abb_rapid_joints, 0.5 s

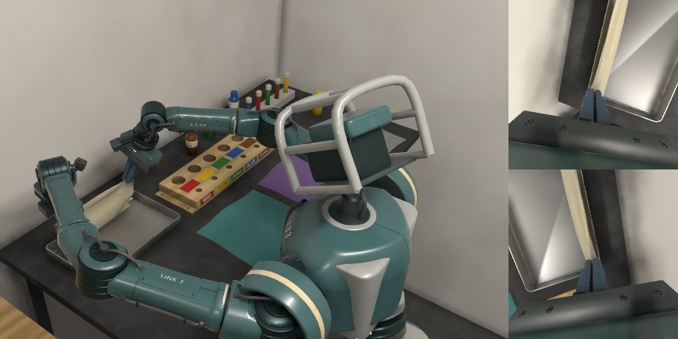R joints 96 10 -88 50 -92 73 -50, 667 -44 121, 34 19 -92, 94 -2 34, 2. L joints 100 25 -98 55 -79 69 -64, 675 172 122, 33 -20 -92, -94 1 -34, 2. Torso joints 294. Base. Camera -256 798 1031, 43 -69 -58, -83 -55 4
T_ROB_R: MoveAbsJ [96.0,9.9,-88.4,50.3,-91.5,73.3,-50.0], vmax, fine, tool0;
T_ROB_R: g_MoveTo 2.2;
T_ROB_L: MoveAbsJ [100.3,25.3,-98.1,55.0,-79.5,69.4,-63.6], vmax, fine, tool0;
T_ROB_L: g_MoveTo 2.2;
Set_torso [294.0];
Set_base [0.0,0.0,0.0];

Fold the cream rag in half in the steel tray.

T_ROB_R: MoveAbsJ [94.3,15.2,-90.1,62.8,-94.0,71.2,-42.3], vmax, fine, tool0;
T_ROB_R: g_MoveTo 0.0;
T_ROB_L: MoveAbsJ [100.6,31.1,-101.7,67.6,-81.0,64.8,-57.0], vmax, fine, tool0;
T_ROB_L: g_MoveTo 0.0;
Set_base [-0.1,-0.1,0.0];
